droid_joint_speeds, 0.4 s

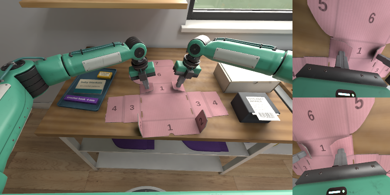R joints 89 40 -95 91 97 -75 47, 637 -169 32, -1 21 -98, 6 -98 -21, 0. L joints 82 19 -85 85 87 -80 69, 629 -10 31, 1 -21 -98, 6 -98 21, 0. Torso joints 505. Base. Head -1 49. Camera 135 -2 513, 66 -1 -75, -1 -100 0

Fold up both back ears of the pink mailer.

[0.17, 0.04, -0.03, 0.00, -0.06, -0.30, -0.01, 1.00, 0.16, 0.06, -0.03, 0.05, 0.05, -0.32, 0.01, 1.00, -0.001, 0.000, 0.000, 0.000, 0.00, 0.00]
